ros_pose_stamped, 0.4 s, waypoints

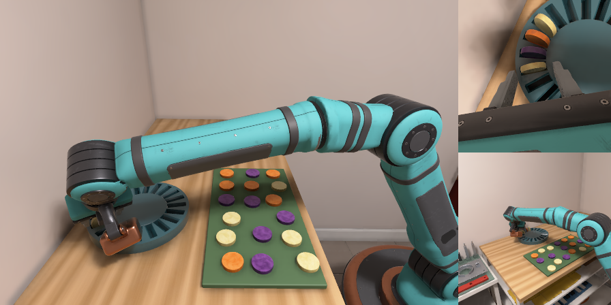R 1018 41 59, 32 -49 -81, -84 -54 0, 58. Base. Camera 757 516 455, -5 -89 -45, -100 5 1
pose: {position: {x: 1.0181, y: 0.0415, z: 0.0586}, orientation: {x: 0.836, y: -0.456, z: 0.270, w: 0.145}}
gripper: {position: 0.0576}
base: {forward: 0.0000, left: 0.0000, turn_left: 0.000}

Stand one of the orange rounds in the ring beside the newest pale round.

pose: {position: {x: 0.9257, y: 0.0737, z: 0.0924}, orientation: {x: 0.865, y: -0.493, z: 0.079, w: 0.046}}
